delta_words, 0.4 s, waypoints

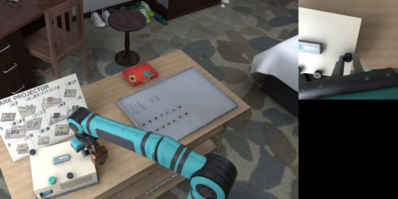R -220 1095 719, 0 100 0, 73 0 69, 24. Camera 1216, 4 72 70, 100 -6 0

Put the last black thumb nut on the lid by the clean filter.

R down 6 tipaway 0 close 12
